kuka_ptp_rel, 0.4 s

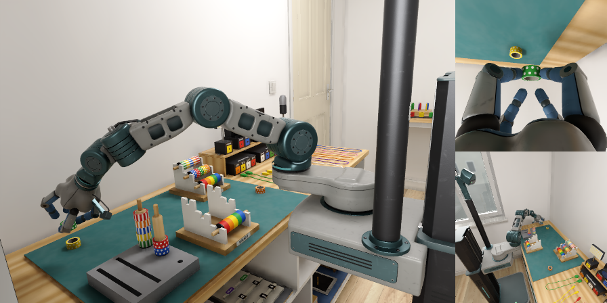R joints -7 -53 56 61 34 25 -23, 690 466 924, 68 15 -72, 35 80 50, 40, tips 0 -34 157, 35 0 157, 0 24 154, -25 0 154. Torso joints 577. Base. Camera -181 799 1294, 61 -75 -26, -78 -62 -7

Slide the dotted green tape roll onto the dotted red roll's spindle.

PTP_REL {A1 6.23, A2 -15.28, A3 -14.31, A4 16.42, A5 8.48, A6 2.20, A7 6.39}
GRIP(25.2)
SET_index({index_x -1.2, index_y 0.0, index_z -0.4})
